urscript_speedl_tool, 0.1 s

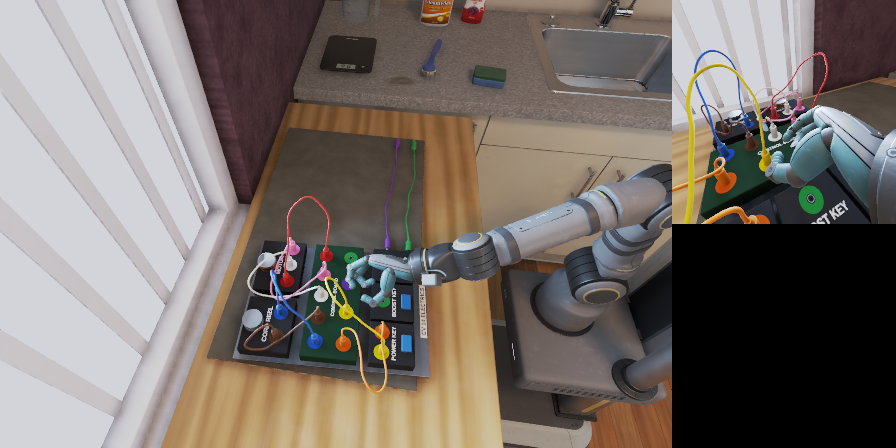R 32 642 334, -62 62 -49, -63 -2 77, 10, tips 15 23 90, 14 55 92, 5 37 62. Base. Camera 1623, 0 79 61, 100 1 0

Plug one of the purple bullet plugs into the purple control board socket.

speedl(in_tool([0.011, 0.037, -0.116, 0.32, -0.10, -0.42]), a=5)
rq_move(222)
set_thumb([0.000, 0.000, 0.000])
set_index([0.000, 0.000, 0.000])
set_middle([0.000, 0.000, 0.000])
set_base([0.000, 0.000, 0.00])
